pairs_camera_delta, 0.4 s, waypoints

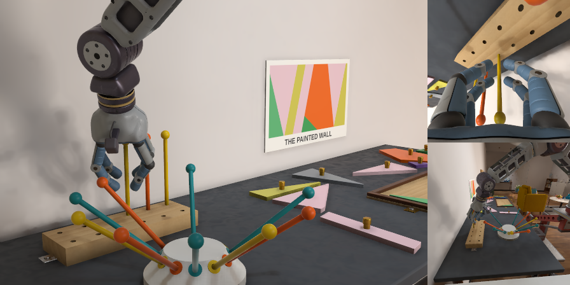R -159 63 861, -1 83 56, -100 1 -5, 17, tips 18 -17 147, 18 16 146, -18 17 147, -18 -17 147. Base. Camera 326, 0 -98 -18

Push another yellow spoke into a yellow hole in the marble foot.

position x=+0 y=+0 z=+0 rotation rx=+0.3 ry=+0.0 rz=+0.6 grip=-11 thumb thumb_x=+0 thumb_y=+6 thumb_z=+0 index index_x=+0 index_y=-5 index_z=+0 middle middle_x=+0 middle_y=-6 middle_z=+0 ring ring_x=+0 ring_y=+5 ring_z=+0 | base forward=+0 left=+0 turn_left=+0.0
